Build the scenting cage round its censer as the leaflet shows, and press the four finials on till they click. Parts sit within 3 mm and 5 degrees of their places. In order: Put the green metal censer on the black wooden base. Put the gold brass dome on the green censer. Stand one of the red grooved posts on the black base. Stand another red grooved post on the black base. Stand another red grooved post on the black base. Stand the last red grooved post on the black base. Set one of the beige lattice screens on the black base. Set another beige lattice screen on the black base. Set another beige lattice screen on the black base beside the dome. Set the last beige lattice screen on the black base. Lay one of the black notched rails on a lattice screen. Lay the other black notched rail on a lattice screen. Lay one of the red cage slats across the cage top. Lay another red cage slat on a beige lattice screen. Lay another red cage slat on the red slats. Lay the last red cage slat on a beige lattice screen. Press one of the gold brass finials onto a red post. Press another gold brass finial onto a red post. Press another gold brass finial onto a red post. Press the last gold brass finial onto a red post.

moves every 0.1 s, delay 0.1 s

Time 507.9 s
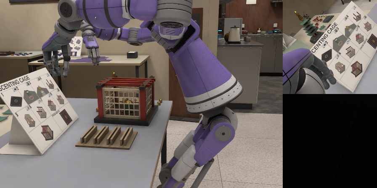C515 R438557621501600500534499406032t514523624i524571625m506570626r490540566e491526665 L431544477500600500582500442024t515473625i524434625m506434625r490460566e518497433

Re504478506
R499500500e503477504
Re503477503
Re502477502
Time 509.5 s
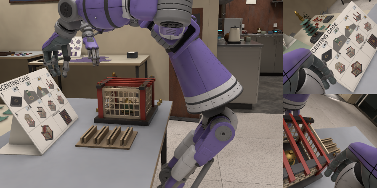C515 R437562621501600500534500406032t514523624i524571625m506570626r490540566e493501665 L431544477500600500582500442024t515473625i524434625m506434625r490460566e518497433

R500545500e496518500
R500552500e495521499
R500555500e493524497
R500554500500500501500e493524496
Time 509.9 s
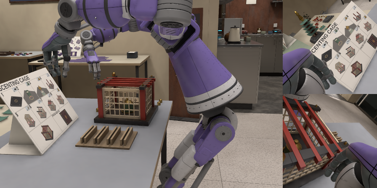C515 R437583621501600500534499406032t514523624i524571625m506570626r490540566e490509664 L431544477500600500582500442024t515473625i524434625m506434625r490460566e518497433

R500554500
R501554500
R500548500
R500539500e493520492
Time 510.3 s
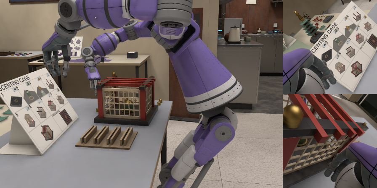C515 R437602621501600500534499406032t514523624i524571625m506570626r490540566e487521662 L431544477500600499582500442024t515473625i524434625m506434625r490460566e518497433

R500527500
R500513500
hold
hold
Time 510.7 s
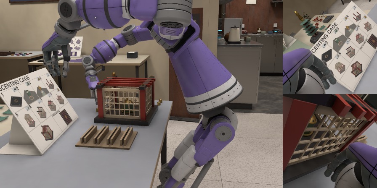C515 R437610621500600500534500406032t514523624i524571625m506570626r490540566e485525660 L431544477500600500582500442024t515473625i524434625m506434625r490460566e518497433

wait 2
R499509500
R499518501
R500524500
R500521500t501503500i500499500m500497500
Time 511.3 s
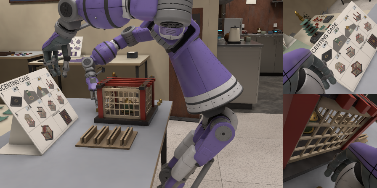C515 R437614621500600500534500406032t514523624i524571625m506570626r490540566e484529658 L431544477500600500582500442024t515473625i524434625m506434625r490460566e518497433

R500514500t501505500i500496500m500494500
R500507500
Rt500504500i500496500m500494499
Rt500504500i500496500m500494499
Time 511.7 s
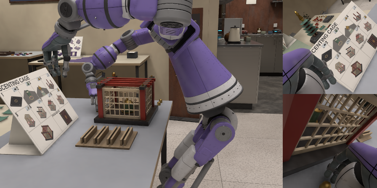C515 R437619621500600500534500406022t515528624i524566625m506564625r490540566e484531657 L431544477500600500582500442024t515473625i524434625m506434625r490460566e518497433

R500500500t500504500i500496500m500495500
Rt500504500i500496500m500496500
Rt500499500i500496500m500501500
Ri500496501
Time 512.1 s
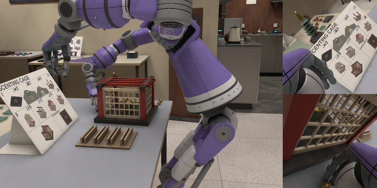C515 R437619621500600500534500406015t515531625i524562625m506560626r490540566e484531657 L431544477500600500582500442024t515473625i524434625m506434625r490460566e518497433

Ri500498500
Rt500506499i500499499m500497499
R500499500t500508499m500496499r500500497
R500490500
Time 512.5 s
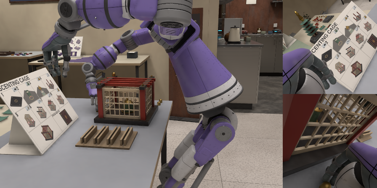C515 R437619621500600500534500406014t515531624i524561625m506560625r490540566e484531657 L431544477500600500582500442024t515473625i524434625m506434625r490460566e518497433

R500479500i499497499m500497499r500500497
R498469500500502500500t500506498i499496499m500496498r500500497
R497464500500503500500t500507498m500495498
R495460500500505500500t501508498i499496499r500500497e505476509
